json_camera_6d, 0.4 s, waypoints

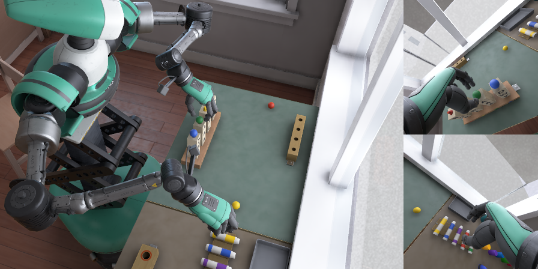R 37 229 1057, -1 63 78, 95 24 -18, 41, tips 16 19 124, 24 75 125, 6 75 125, -10 41 66, -21 39 59. L -5 -65 1329, -1 63 78, -95 -24 19, 30, tips 15 -24 124, 24 -69 125, 6 -69 125, -10 -40 66, -22 -39 59. Base. Camera 1157, 1 -63 -78
{"right": {"position": [0.037, 0.229, 1.057], "rotation": [0.300, -0.739, 0.603, 0.954, 0.238, -0.184], "gripper": 0.041, "thumb": [0.016, 0.019, 0.124], "index": [0.024, 0.075, 0.125], "middle": [0.006, 0.075, 0.125], "ring": [-0.010, 0.041, 0.066], "little": [-0.021, 0.039, 0.059]}, "left": {"position": [-0.005, -0.065, 1.329], "rotation": [-0.309, 0.741, -0.596, -0.951, -0.244, 0.189], "gripper": 0.030, "thumb": [0.015, -0.024, 0.124], "index": [0.024, -0.069, 0.125], "middle": [0.006, -0.069, 0.125], "ring": [-0.010, -0.040, 0.066], "little": [-0.022, -0.039, 0.059]}, "base": [0.000, 0.000, 0.000]}

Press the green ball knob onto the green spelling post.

{"right": {"position": [0.037, 0.230, 1.057], "rotation": [0.300, -0.739, 0.603, 0.954, 0.238, -0.184], "gripper": 0.042, "thumb": [0.016, 0.019, 0.124], "index": [0.024, 0.075, 0.125], "middle": [0.006, 0.075, 0.125], "ring": [-0.010, 0.041, 0.066], "little": [-0.021, 0.039, 0.059]}, "left": {"position": [-0.005, -0.056, 1.341], "rotation": [-0.308, 0.741, -0.597, -0.951, -0.244, 0.189], "gripper": 0.031, "thumb": [0.015, -0.024, 0.124], "index": [0.024, -0.070, 0.126], "middle": [0.006, -0.069, 0.125], "ring": [-0.010, -0.040, 0.065], "little": [-0.022, -0.039, 0.059]}, "base": [0.000, 0.000, 0.000]}
